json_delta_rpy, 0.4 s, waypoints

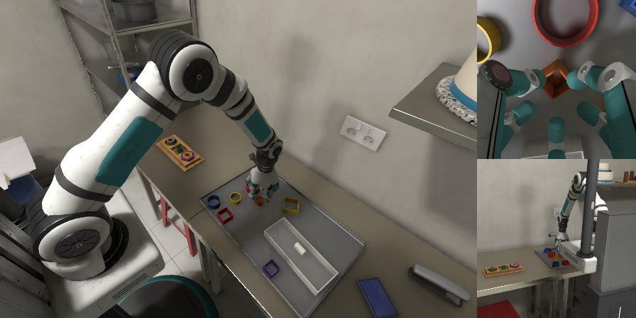R 593 -20 868, 0 0 -100, 34 -94 -1, 44, tips 0 -30 147, 28 -9 146, 17 24 146, -17 24 147, -28 -9 146. Base. Camera 140 -377 1595, 49 54 -69, 76 -65 3

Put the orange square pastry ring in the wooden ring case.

{"arm": {"position": {"x": 1.2, "y": -0.1, "z": -33.0}, "rotation": {"roll": -0.2, "pitch": -0.3, "yaw": 0.1}, "thumb": {"thumb_x": 0.0, "thumb_y": -0.1, "thumb_z": 0.0}, "index": {"index_x": 0.7, "index_y": 0.0, "index_z": 0.2}, "middle": {"middle_x": 0.1, "middle_y": 0.3, "middle_z": 0.1}, "ring": {"ring_x": 0.1, "ring_y": 0.3, "ring_z": 0.3}, "little": {"little_x": -0.3, "little_y": 0.0, "little_z": 0.2}}}
